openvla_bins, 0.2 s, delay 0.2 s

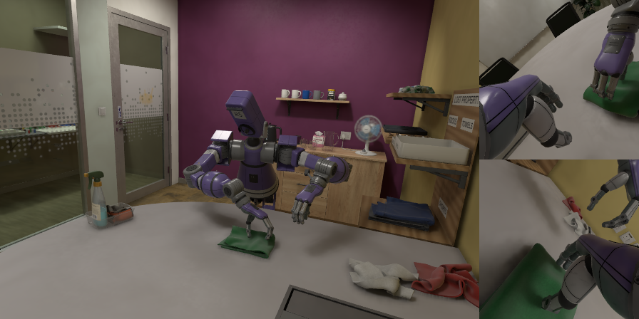R 80 314 1198, 1 100 -1, 95 -2 -30, 63, tips 19 5 124, 21 84 126, 4 84 125, -13 85 121. L 238 227 1124, -10 98 16, 72 -4 70, 46, tips 15 -16 124, 21 -78 125, 4 -77 126, -13 -78 121. Base. Camera 617, 4 -97 -22

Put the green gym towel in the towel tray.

136 128 126 130 126 138 174 128 128 128 128 129 128 128 129 128 128 129 128 128 128 128 128 128 128 124 128 128 128 128 128 128 128 128 128 128 128 128 128 128 128
